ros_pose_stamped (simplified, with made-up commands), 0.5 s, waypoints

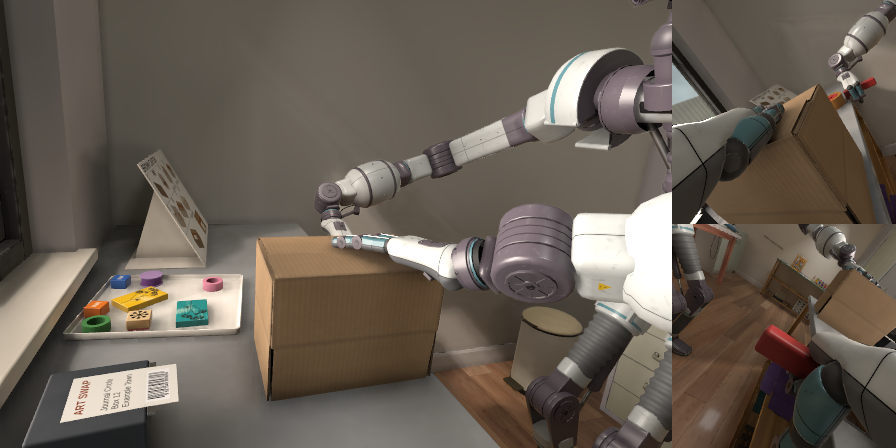R 578 -457 737, 0 16 -99, 4 99 16, 31, tips 14 -5 153, 30 47 85, 7 46 85. L 713 74 905, 18 -40 -90, -37 82 -44, 33, tips 66 -130 91, 37 -177 119, 6 -190 126. Base. Camera 998 587 1177, -33 -91 -25, -94 32 7
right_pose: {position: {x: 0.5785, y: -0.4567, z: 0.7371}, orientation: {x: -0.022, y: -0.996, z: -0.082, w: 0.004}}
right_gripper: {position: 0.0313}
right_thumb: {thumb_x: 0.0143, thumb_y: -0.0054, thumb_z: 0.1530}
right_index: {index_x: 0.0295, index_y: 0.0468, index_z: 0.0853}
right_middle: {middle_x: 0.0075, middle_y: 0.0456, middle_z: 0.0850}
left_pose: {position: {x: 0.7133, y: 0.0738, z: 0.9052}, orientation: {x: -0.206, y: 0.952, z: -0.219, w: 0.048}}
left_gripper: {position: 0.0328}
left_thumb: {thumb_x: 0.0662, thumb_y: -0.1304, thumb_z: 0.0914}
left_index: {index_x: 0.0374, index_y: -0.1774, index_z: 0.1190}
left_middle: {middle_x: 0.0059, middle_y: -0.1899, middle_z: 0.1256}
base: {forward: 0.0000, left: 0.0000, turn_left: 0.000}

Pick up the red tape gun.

right_pose: {position: {x: 0.5785, y: -0.4563, z: 0.7362}, orientation: {x: -0.017, y: -0.996, z: -0.084, w: 0.002}}
right_gripper: {position: 0.0343}
right_thumb: {thumb_x: 0.0142, thumb_y: -0.0055, thumb_z: 0.1530}
right_index: {index_x: 0.0298, index_y: 0.0485, index_z: 0.0821}
right_middle: {middle_x: 0.0081, middle_y: 0.0499, middle_z: 0.0790}
left_pose: {position: {x: 0.7129, y: 0.0762, z: 0.8954}, orientation: {x: -0.206, y: 0.956, z: -0.203, w: 0.042}}
left_gripper: {position: 0.0188}
left_thumb: {thumb_x: 0.0692, thumb_y: -0.1284, thumb_z: 0.0924}
left_index: {index_x: 0.0381, index_y: -0.1728, index_z: 0.1239}
left_middle: {middle_x: 0.0073, middle_y: -0.1797, middle_z: 0.1356}
base: {forward: 0.0000, left: -0.0001, turn_left: 0.000}
